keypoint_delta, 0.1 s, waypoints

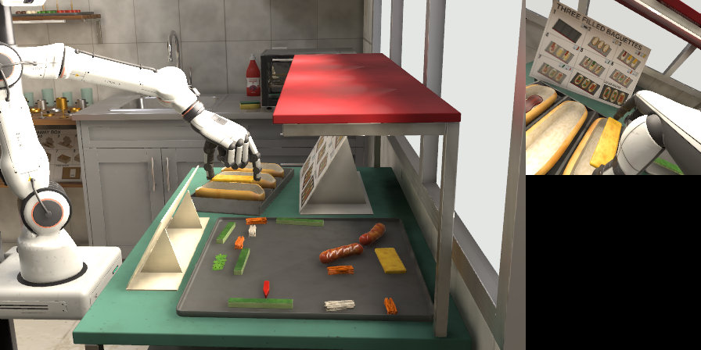R -89 449 1627, 8 98 16, 96 -3 -27, 78, tips 22 -2 176, 22 130 178, 9 64 89, -14 61 80, -31 60 72. Base. Camera 540, -1 27 96, 100 2 0

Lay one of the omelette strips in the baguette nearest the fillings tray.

R489506514509498496479502504t500507501i500492500m500500500r500500500l501499501 B500500500
